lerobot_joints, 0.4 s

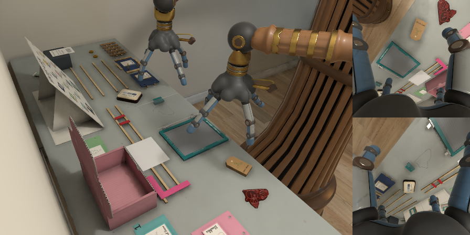R joints 49 60 -97 88 60 -82 38, 691 -254 172, 1 0 -100, 100 9 1, 195, tips 0 -110 179, 146 0 157, 0 109 179, -146 0 157. L joints 41 60 -100 93 59 -83 -31, 653 138 175, 0 0 -100, -3 100 0, 195, tips 0 110 179, 145 0 159, 0 -110 179, -146 0 157. Torso joints 581. Base. Camera 1156 677 744, -39 -68 -62, -88 48 3
{"right_j1.pos": 48.9, "right_j2.pos": 60.0, "right_j3.pos": -97.3, "right_j4.pos": 87.7, "right_j5.pos": 59.7, "right_j6.pos": -82.1, "right_j7.pos": 37.7, "right_grip.pos": 100, "right_thumb_x.pos": 0.0, "right_thumb_y.pos": -109.7, "right_thumb_z.pos": 178.9, "right_index_x.pos": 145.9, "right_index_y.pos": 0.0, "right_index_z.pos": 157.3, "right_middle_x.pos": 0.0, "right_middle_y.pos": 109.4, "right_middle_z.pos": 179.0, "right_ring_x.pos": -146.0, "right_ring_y.pos": 0.0, "right_ring_z.pos": 157.3, "left_j1.pos": 40.6, "left_j2.pos": 60.0, "left_j3.pos": -99.8, "left_j4.pos": 93.1, "left_j5.pos": 59.0, "left_j6.pos": -82.9, "left_j7.pos": -31.0, "left_grip.pos": 100, "left_thumb_x.pos": 0.0, "left_thumb_y.pos": 109.7, "left_thumb_z.pos": 178.9, "left_index_x.pos": 144.8, "left_index_y.pos": 0.0, "left_index_z.pos": 158.7, "left_middle_x.pos": 0.0, "left_middle_y.pos": -109.8, "left_middle_z.pos": 178.8, "left_ring_x.pos": -146.0, "left_ring_y.pos": 0.0, "left_ring_z.pos": 157.4, "t1.pos": 580.7, "forward.pos": 0.0, "left.pos": 0.0, "turn_left.pos": 0.0}

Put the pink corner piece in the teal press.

{"right_j1.pos": 48.8, "right_j2.pos": 60.0, "right_j3.pos": -97.3, "right_j4.pos": 87.7, "right_j5.pos": 59.7, "right_j6.pos": -82.2, "right_j7.pos": 37.7, "right_grip.pos": 100, "right_thumb_x.pos": 0.0, "right_thumb_y.pos": -109.6, "right_thumb_z.pos": 178.9, "right_index_x.pos": 145.5, "right_index_y.pos": 0.0, "right_index_z.pos": 158.0, "right_middle_x.pos": 0.0, "right_middle_y.pos": 109.4, "right_middle_z.pos": 179.0, "right_ring_x.pos": -145.5, "right_ring_y.pos": 0.0, "right_ring_z.pos": 158.0, "left_j1.pos": 40.6, "left_j2.pos": 60.0, "left_j3.pos": -99.8, "left_j4.pos": 93.1, "left_j5.pos": 59.0, "left_j6.pos": -83.0, "left_j7.pos": -31.0, "left_grip.pos": 100, "left_thumb_x.pos": 0.0, "left_thumb_y.pos": 109.8, "left_thumb_z.pos": 178.8, "left_index_x.pos": 147.2, "left_index_y.pos": 0.0, "left_index_z.pos": 157.0, "left_middle_x.pos": 0.0, "left_middle_y.pos": -109.8, "left_middle_z.pos": 178.8, "left_ring_x.pos": -146.0, "left_ring_y.pos": 0.0, "left_ring_z.pos": 157.4, "t1.pos": 580.6, "forward.pos": 56.5, "left.pos": -6.7, "turn_left.pos": 0.8}
